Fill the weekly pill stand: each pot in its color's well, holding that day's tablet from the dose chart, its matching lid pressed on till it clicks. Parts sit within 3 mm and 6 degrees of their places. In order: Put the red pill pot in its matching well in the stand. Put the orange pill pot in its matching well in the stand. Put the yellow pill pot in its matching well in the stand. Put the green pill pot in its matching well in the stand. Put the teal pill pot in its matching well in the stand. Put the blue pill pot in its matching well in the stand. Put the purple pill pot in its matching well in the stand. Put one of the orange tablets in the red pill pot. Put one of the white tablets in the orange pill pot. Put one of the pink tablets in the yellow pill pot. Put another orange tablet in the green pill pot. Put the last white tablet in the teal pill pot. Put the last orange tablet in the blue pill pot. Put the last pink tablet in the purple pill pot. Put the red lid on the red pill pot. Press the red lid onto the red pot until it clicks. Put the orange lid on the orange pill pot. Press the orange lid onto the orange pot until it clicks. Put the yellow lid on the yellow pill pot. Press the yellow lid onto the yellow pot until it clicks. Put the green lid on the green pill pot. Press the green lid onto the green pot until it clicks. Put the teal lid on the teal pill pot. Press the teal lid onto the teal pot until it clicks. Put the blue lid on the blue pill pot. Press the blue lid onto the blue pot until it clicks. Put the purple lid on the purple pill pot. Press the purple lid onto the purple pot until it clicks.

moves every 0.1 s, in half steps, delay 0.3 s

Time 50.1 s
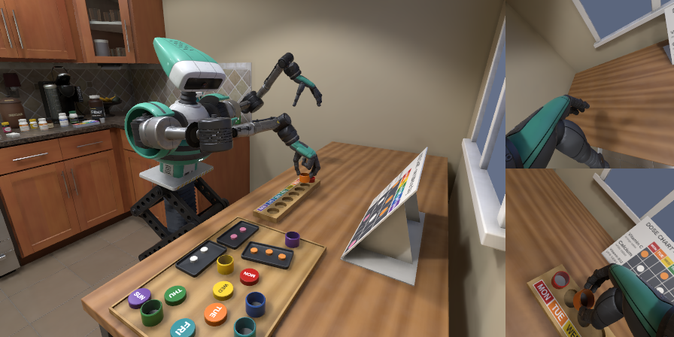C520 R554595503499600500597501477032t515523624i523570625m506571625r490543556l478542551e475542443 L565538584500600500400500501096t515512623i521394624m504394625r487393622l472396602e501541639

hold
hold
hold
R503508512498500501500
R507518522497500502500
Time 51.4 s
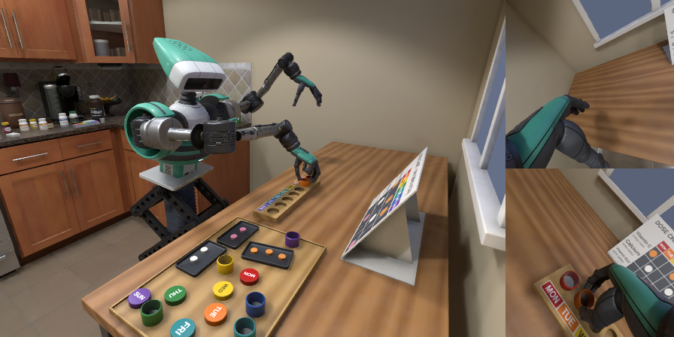C520 R555602506499600498597501477032t515523624i523570625m506571625r490543556l478542551e477544446 L565538584500600500400500501096t515512623i521394624m504394625r487393622l472396602e501541639

Rt500499500i500501500m500501500
Rt500499500i500502500m500502500
Rt500498500i500503500m500503500
Rt500494500i500506500m500506500r500499501l500499501
Rt500493500i500508500m500506500r500499502l500500503
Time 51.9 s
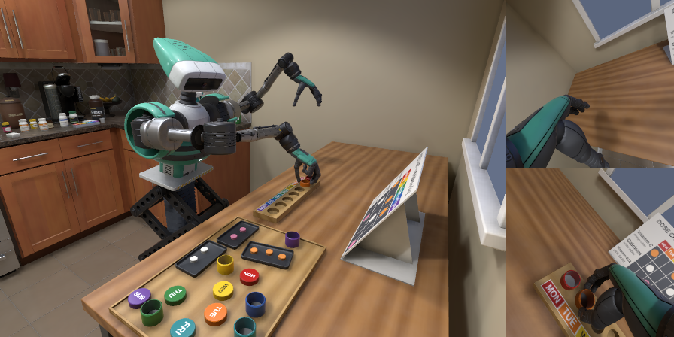C520 R555603506499600498597501477036t515521624i524571625m506573625r490543556l478542551e477545446 L565538584500600500400500501096t515512623i521394624m504394625r487393622l472396602e501541639

Ri500506500r500499505l500499503
Rr500499504l501498506
Rr500499507
R500484500r500499505l500500503
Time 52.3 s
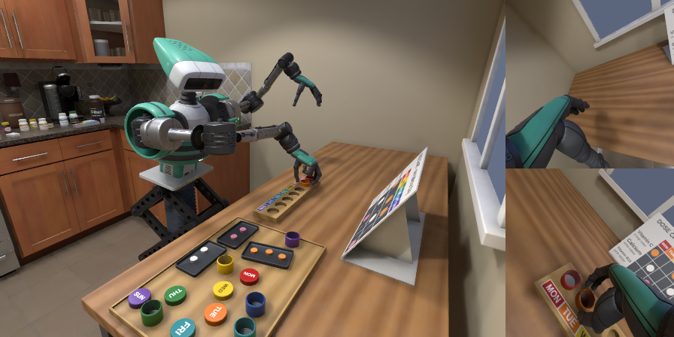C520 R555604506499600498597501477048t515516624i524578625m506579625r490542557l478541553e477545446 L565538584500600500400500501096t515512623i521394624m504394625r487393622l472396602e501541639

R499458498r500499504l500500502
R487444480
R470446448t500501500i500499500r500500501l501499502e469470451
R458462425t501503500m500499500e451474429
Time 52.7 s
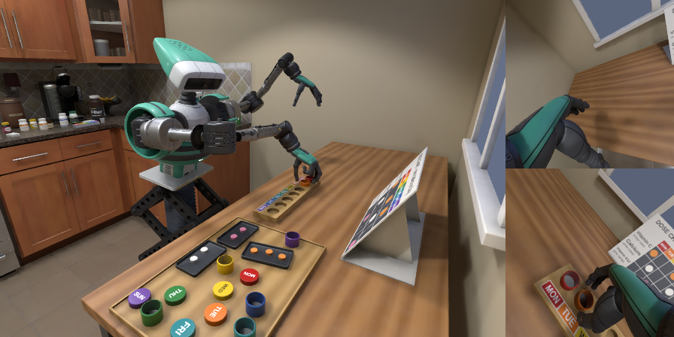C520 R555601506499600498597501477051t515514624i524580625m506580625r490540564l478540558e477545446 L565538584500600500400500501096t515512623i521394624m504394625r487393622l472396602e501541639

R450484413t501507499i500496499m500497499r500500499l500500499e442490423
R447496408t500502500i500499500m500499500r499500500l500501500e431498420
R446500406t500506500i500496500m500496500r500500499l500500499e424500425
R447498408t500498500i500500501m500499500r500500501l500500501
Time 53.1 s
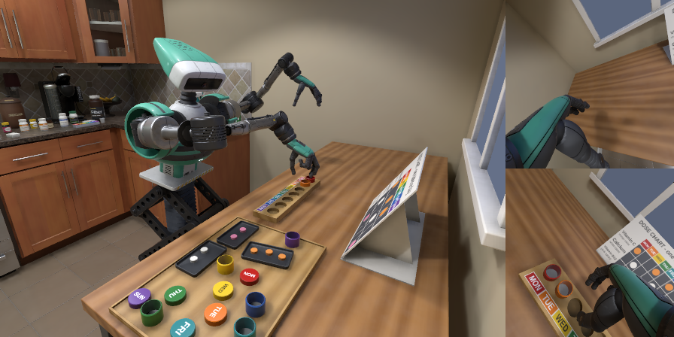C520 R548591494499600499597500477049t515516624i524579625m506579625r490540566l479539560e471539436 L565538584500600500400500501096t515512623i521394624m504394625r487393622l472396602e501541639

R446502406t500498500m500499500
R448500405500500500500i500501500
R447502408e406506453
R447502408e405504461
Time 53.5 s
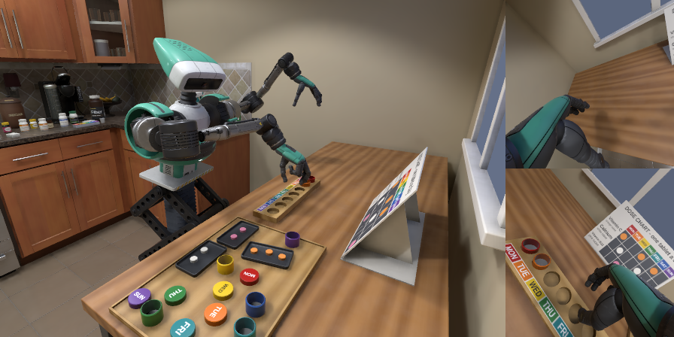C520 R535591472499600499597501477044t515518624i524577626m506576625r490540566l478539560e450540417 L565538584500600500400500501096t515512623i521394624m504394625r487393622l472396602e501541639

R447500408e405508470
R447502408e402510476
R447502408
R447504408500500500500
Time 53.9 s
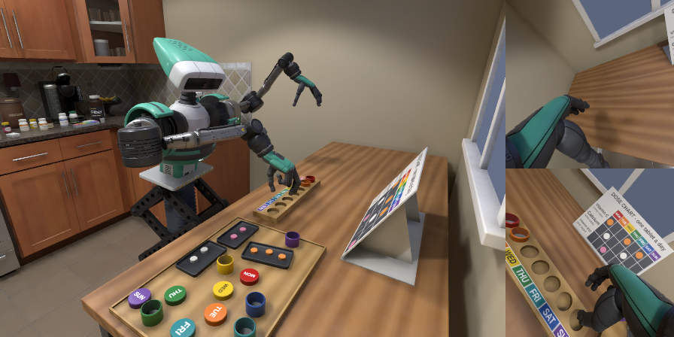C520 R524592454500600499597500477045t515517624i524577625m506576625r490540566l478539560e434541410 L565538584500600500400500501096t515512623i521394624m504394625r487393622l472396602e501541639

R448504410
R448504410
R447504408
R447506408
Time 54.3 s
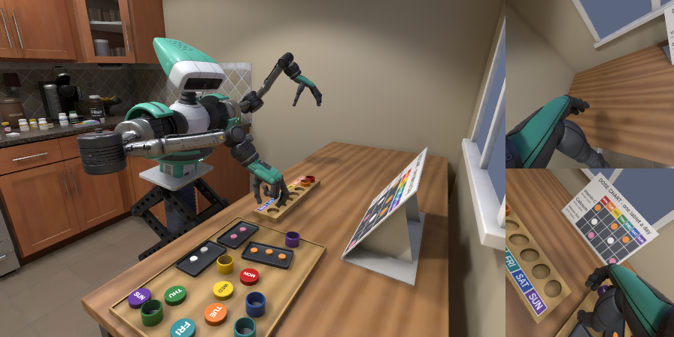C520 R513592434500600500597500477045t515517624i524577625m506576625r490540566l478539560e413544406 L565538584500600500400500501096t515512623i521394624m504394625r487393622l472396602e501541639

R448506410
R448506410
R447506408500500500500
R449506411
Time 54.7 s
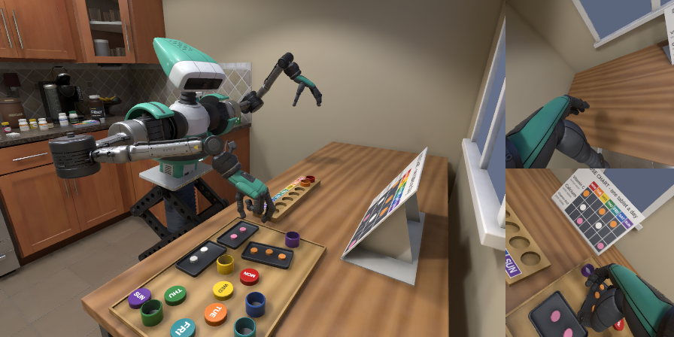C520 R501594415500600500597500477045t515517624i524577625m506576625r490540566l478539560e395547408 L565538584500600500400500501096t515512623i521394624m504394625r487393622l472396602e501541639

R451504415
R460504428
R470504448
R483502468e493506504
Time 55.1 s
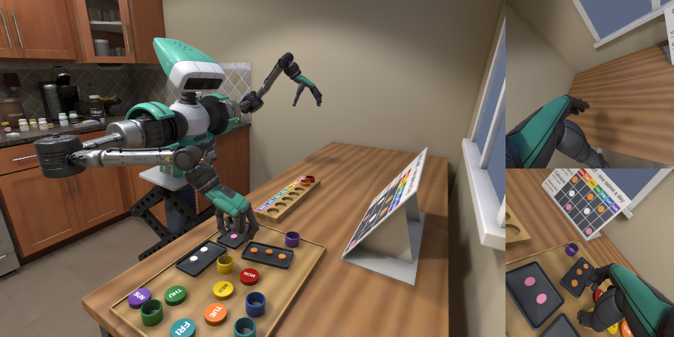C520 R489595395500600500597500477045t515517624i524577625m506576625r490540566l478539560e383548412 L565538584500600500400500501096t515512623i521394624m504394625r487393622l472396602e501541639

Re496506500
R499498498
hold
hold
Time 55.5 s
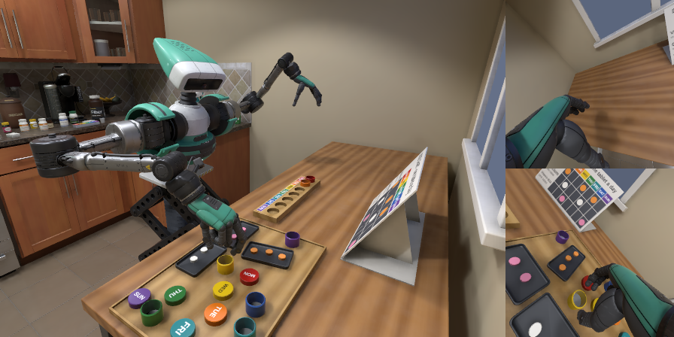C520 R484596385500600500597500477045t515517624i524577625m506576625r490540566l478539560e379549414 L565538584500600500400500501096t515512623i521394624m504394625r487393622l472396602e501541639

hold
hold
R503516505
R504530507
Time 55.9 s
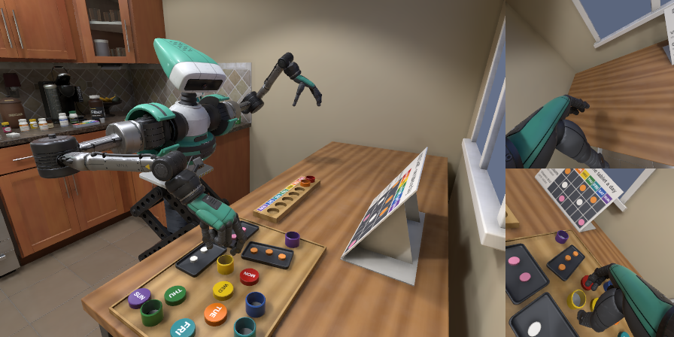C520 R484596385500600500597500476045t515517624i524577625m506576625r490540566l478539560e379549414 L565538584500600500400500501096t515512623i521394624m504394625r487393622l472396602e501541639

R503534505
R501532502t500503500i500497500m500498500
R500524500t500509500i500491500m500492500
R500514500t500512500i500488500m500488500
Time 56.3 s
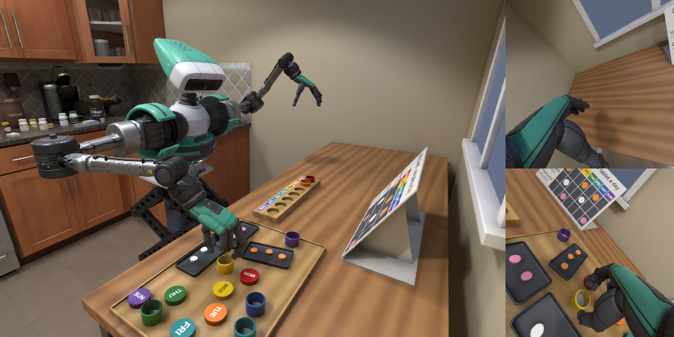C520 R484600386500600500597500477045t515517624i524577625m506576625r490540566l478539560e380549414 L565538584500600500400500501096t515512623i521394624m504394625r487393622l472396602e501541639

Rt500503500i500498500m500499500
R498504501t501507498i499499499m500499499r500500498l501500498
Rt501513497i499497499m500497498r500500497
Rt501514497i499495499m500494498l501500497
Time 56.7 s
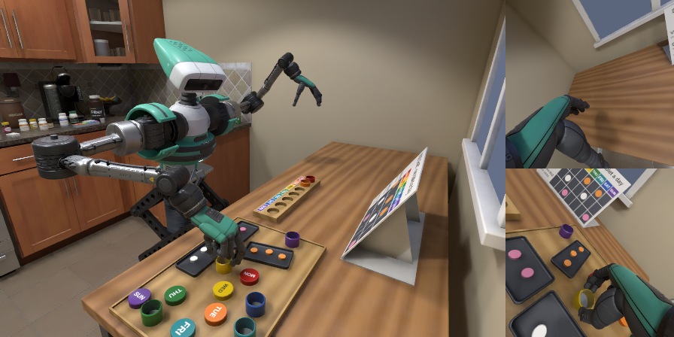C520 R484604386500600499597500477034t515522625i524570626m506570626r490540566l478539560e380550413 L565538584500600500400500501096t515512623i521394624m504394625r487393622l472396602e501541639

R500498500t501514497i499493498m500493498r500500497l501500497
R501474502i499492498m500492498r500500497
R505448511r500500497l501500498
R520440539i499493499m500493498r500500497l500500498
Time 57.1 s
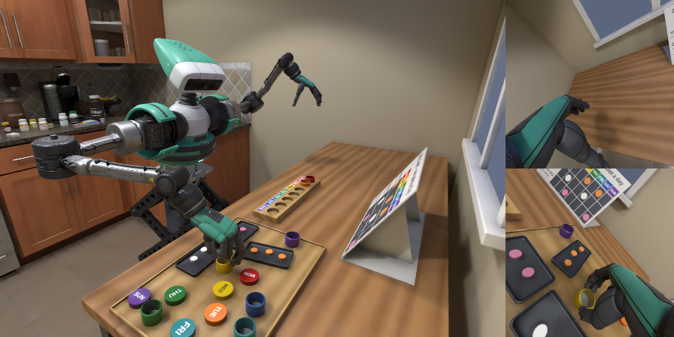C520 R484604386500600499597500477033t515524624i524571625m506572625r490540563l479539557e380550413 L565538584500600500400500501096t515512623i521394624m504394625r487393622l472396602e501541639

R537446566
R548466583i499494499r500501497l500500498
R553488592
R555498595e552494481
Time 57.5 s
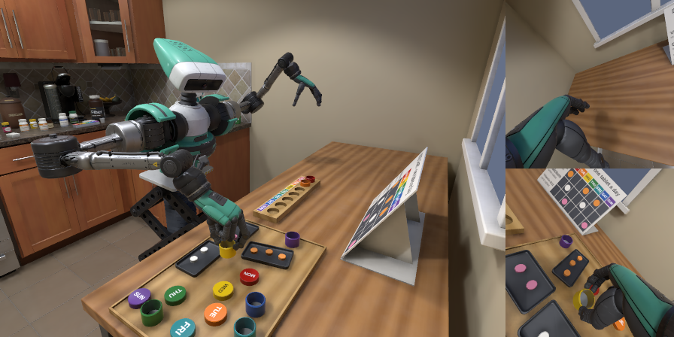C520 R487594392500600500597500477032t515523624i524570625m506571625r490540560l479539554e380549413 L565538584500600500400500501096t515512623i521394624m504394625r487393622l472396602e501541639

R555498595r499501499l500501499e558490480
R555498595e568484481
R553502596
R555502595r500501499l500501499
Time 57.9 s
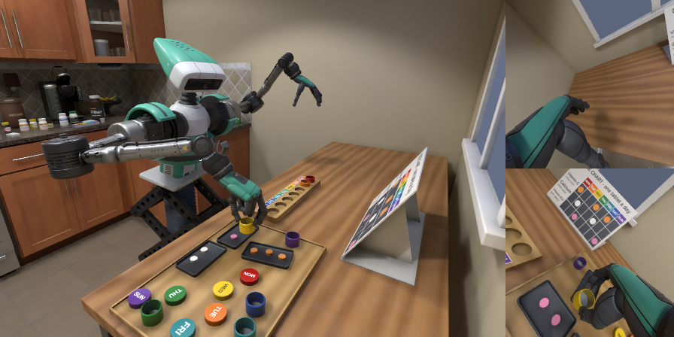C520 R501591414500600500597500477032t515523624i524570625m506571625r490541557l479539553e393547409 L565538584500600500400500501096t515512623i521394624m504394625r487393622l472396602e501541639

R555502595502500499500
R553502596e593486501
R553502596e597484508
R553502596e602490516
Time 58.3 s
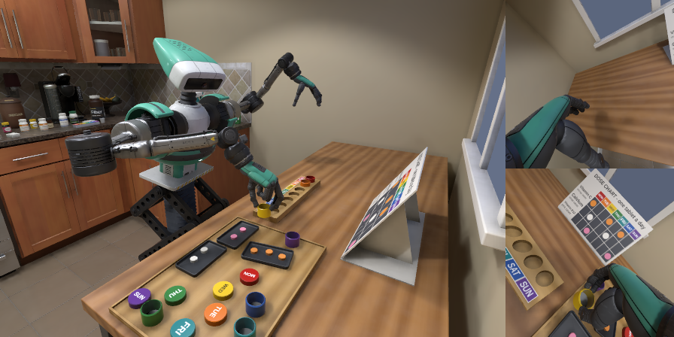C520 R511592433500600500597500477032t515523624i524570625m506571625r490542557l478541552e406545406 L565538584500600500400500501096t515512623i521394624m504394625r487393622l472396602e501541639

R553504596e603492525
R555506595e600492532
R555504595e599492542
R553506596502500499500e594496547
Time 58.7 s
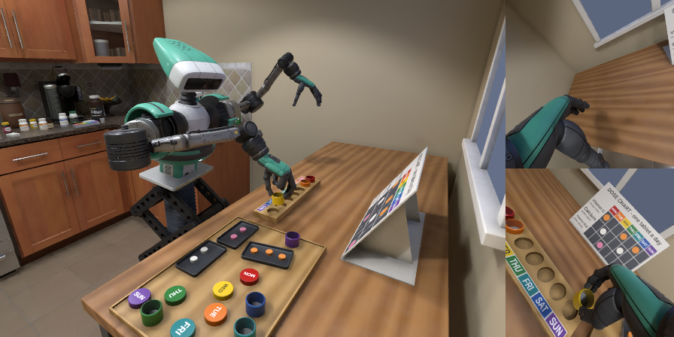C520 R525593456500600500597500477032t515523624i524570625m506571625r490542556l478541551e433542409 L565538584500600500400500501096t515512623i521394624m504394625r487393622l472396602e501541639

R553504596e589496555
R551506593
R547506586
R536504569
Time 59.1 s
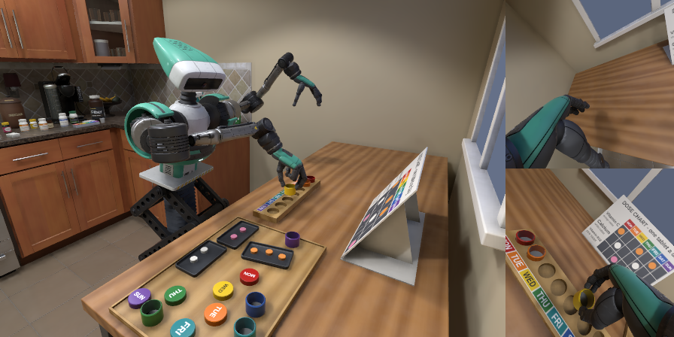C520 R536594474500600500597500477032t515523624i524570625m506571625r490542556l478541551e449541417 L565538584500600500400500501096t515512623i521394624m504394625r487393622l472396602e501541639

R525502548
R512500523
hold
hold
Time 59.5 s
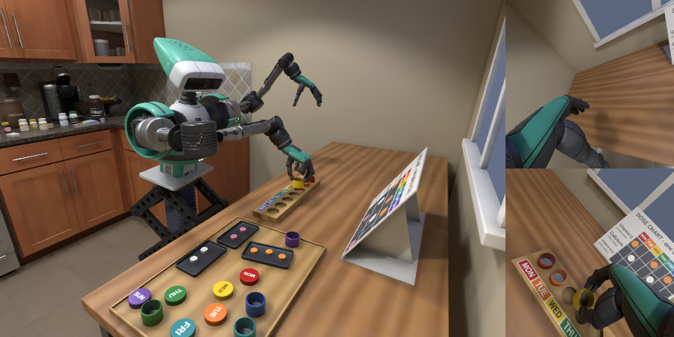C520 R546595492500600500597500477032t515523624i524570625m506571625r490542556l478541551e467542431 L565538584500600500400500501096t515512623i521394624m504394625r487393622l472396602e501541639

hold
hold
hold
hold
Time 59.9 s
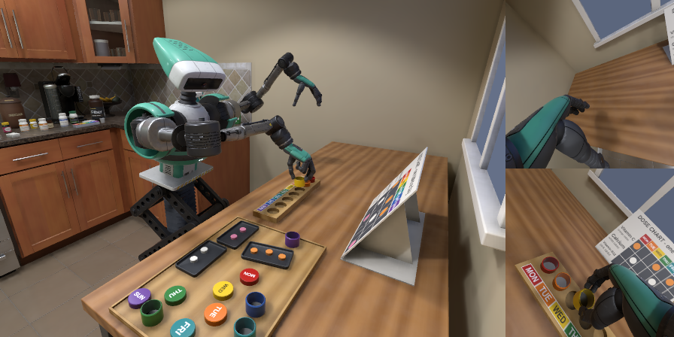C520 R546595493500600500597500477032t515523624i524570625m506571625r490542556l478541551e468542432 L565538584500600500400500501096t515512623i521394624m504394625r487393622l472396602e501541639

R505508508499500506500
R509516518498500508500
R507522515497500507500
R501522506e508504509
R498522501e500500500
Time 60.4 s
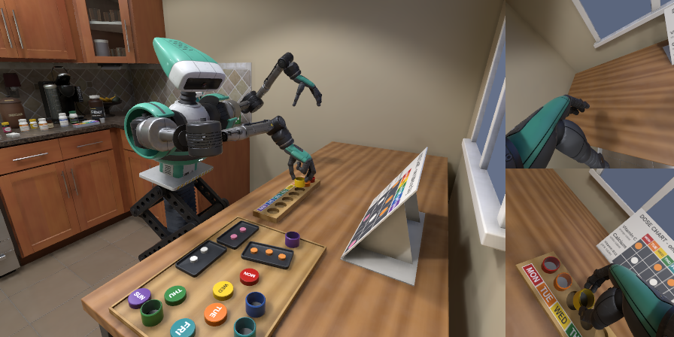C520 R547596494498600500597502477032t515523624i524570625m506571625r490542556l478541551e469542433 L565538584500600500400500501096t515512623i521394624m504394625r487393622l472396602e501541639

R499518498e500506500
R499516498e500508500
R500512500t500510498i500495499m500495499r500501499l500501500
R500506500t500504500i500498500m500498500r500501500l500501500
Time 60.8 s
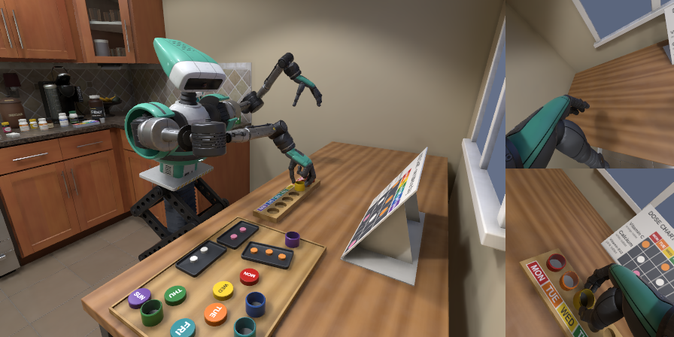C520 R547602495496600498597503477032t515523624i524570625m506571625r490542556l478541551e471544436 L565538584500600500400500501096t515512623i521394624m504394625r487393622l472396602e501541639

R500504500t500499500i500501500m500501500r500499500l500499500
Rt500499500i499502500m500501500r500499500l500499500
Rt500499500i500502500m500502500
Rt500498500i500503500m500503500
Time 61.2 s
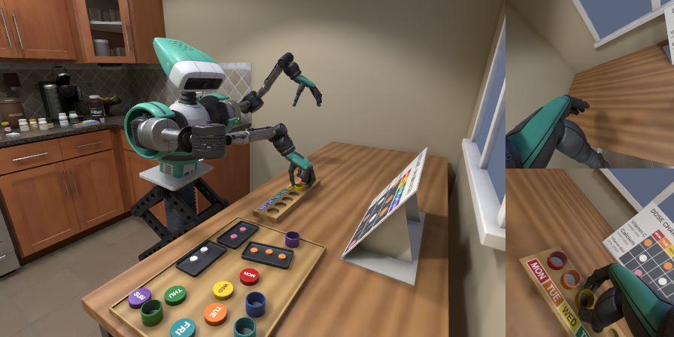C520 R547603495496600498597503477035t515521625i524571625m506572625r490542556l478541551e471545436 L565538584500600500400500501096t515512623i521394624m504394625r487393622l472396602e501541639

Rt500494500i500506500m500506500r500500502l501500501
Rt500493500i500507500m500507500r500499504l501498503
Rm500504500r500501505l501499505
Rr500499506
Rl500500502
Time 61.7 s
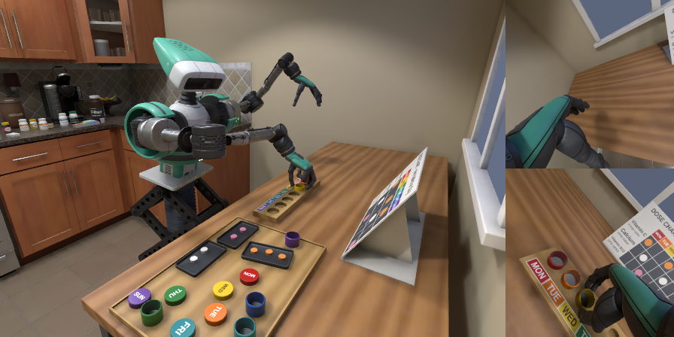C520 R547604495496600498597504477044t515518624i524576626m506577625r490541557l478541552e471545436 L565538584500600500400500501096t515512623i521394624m504394625r487393622l472396602e501541639

R500482500r500498503l500500502
R499454498r500500502
R486438478r500500502
R465440449t500501500i500499500l501500502
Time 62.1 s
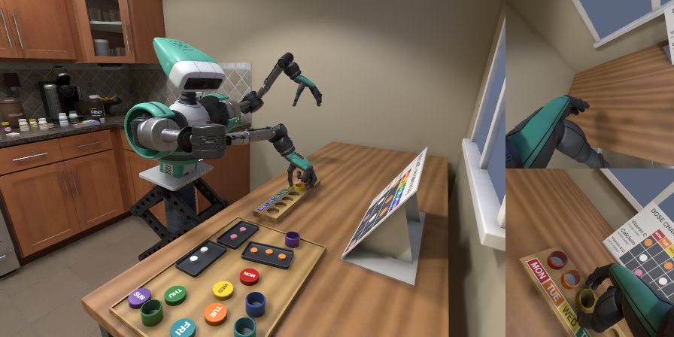C520 R547603495496600498597504477051t515514624i524579625m506579625r490540563l478539556e471545436 L565538584500600500400500501096t515512623i521394624m504394625r487393622l472396602e501541639

R450458425t500503500m500499500e439478437
R442482411500500500500t501508499i500496499m500497499r500500499l500500501e422488429
R439498406500500500500t500502500i500499500m500499500r499500500l500500501e413502429
R438500405t500506500i500496500m500496500r500500499l500500499e405506435
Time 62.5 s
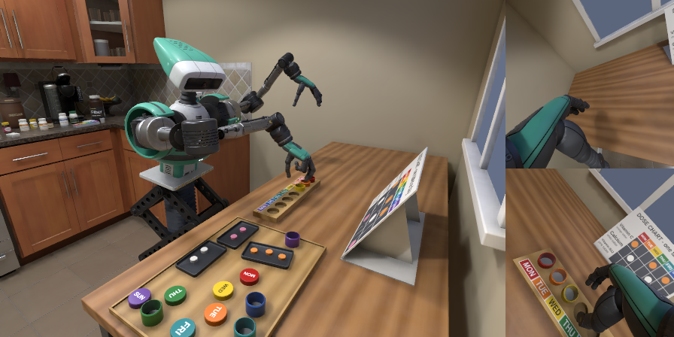C520 R543591488497600499597503476050t515514624i524579626m506579625r490540566l479539558e466541430 L565538584500600500400500501096t515512623i521394624m504394625r487393622l472396602e501541639

R438502405500500500500t500498500i500500501m500499500r500500501l500500501e402508446
R439498403t500498500
R438500405i500501500m500501500
R439500406
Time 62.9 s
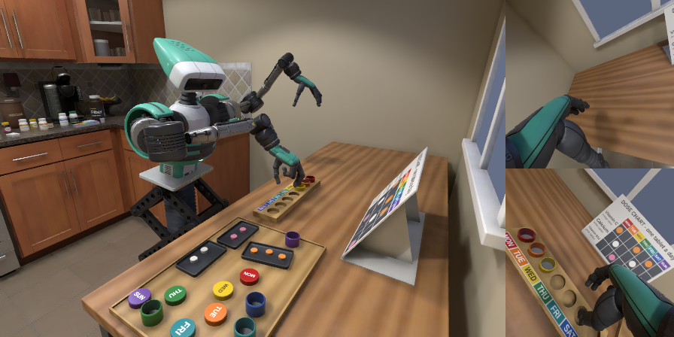C520 R529590468497600499597502476042t515520624i524576625m506576625r490540565l479539559e448540416 L565538584500600500400500501096t515512623i521394624m504394625r487393622l472396602e501541639

R439500406
R439500406500500500500
R439502406
R439502406
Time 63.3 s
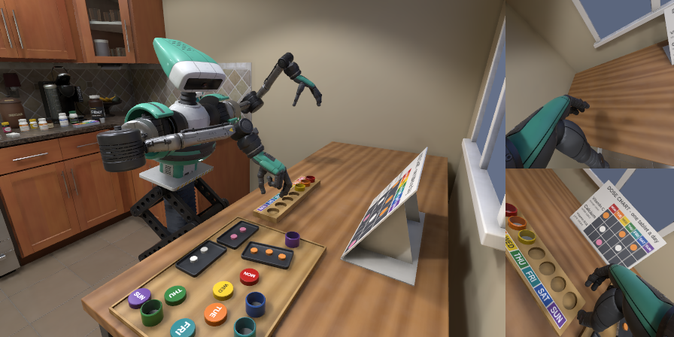C520 R516590447498600499597502477045t515517624i524576626m506577625r490540566l478539560e424543407 L565538584500600500400500501096t515512623i521394624m504394625r487393622l472396602e501541639

R439502406
R439502406500500500500
R439502406
R439504406
